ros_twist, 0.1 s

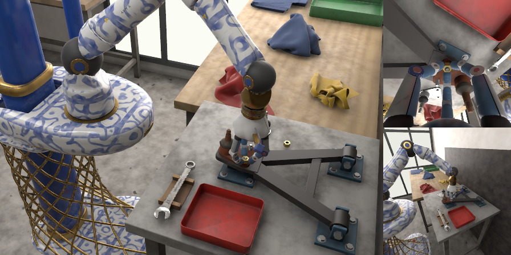R 547 -30 77, -4 2 -100, -100 7 4, 17, tips 0 -16 147, 14 8 147, -15 8 147. Base. Camera 692 -812 801, -28 73 -62, 93 36 0

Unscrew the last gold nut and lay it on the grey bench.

twist: {linear: {x: 0.000, y: 0.000, z: 0.000}, angular: {x: 0.00, y: 0.00, z: 0.00}}
gripper: {position: 0.000}
thumb: {thumb_x: 0.000, thumb_y: -0.018, thumb_z: 0.001}
index: {index_x: 0.013, index_y: 0.005, index_z: 0.000}
middle: {middle_x: 0.013, middle_y: -0.007, middle_z: -0.001}
cmd_vel: {linear: {x: 0.000, y: 0.000}, angular: {z: 0.00}}
